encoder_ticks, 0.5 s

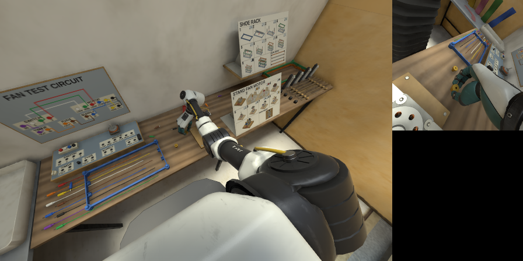R joints 38 8 56 42 -104 -103, 496 -210 872, 0 0 -100, -24 97 0, 13, tips 15 32 124, 24 62 125, 6 60 125, -10 40 58, -21 40 53. Torso joints 459. Base. Head -29 55. Camera 54 -37 1553, 50 -28 -82, -49 -87 0
2478,2141,2685,2531,860,879,13,15,32,124,24,62,125,6,60,125,-10,40,58,-21,40,53,459,0,0,2048,1717,2672

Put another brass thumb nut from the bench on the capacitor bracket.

2522,2246,2650,2591,782,797,0,15,38,123,23,59,124,6,57,124,-11,43,56,-21,41,52,459,0,0,2048,1717,2672
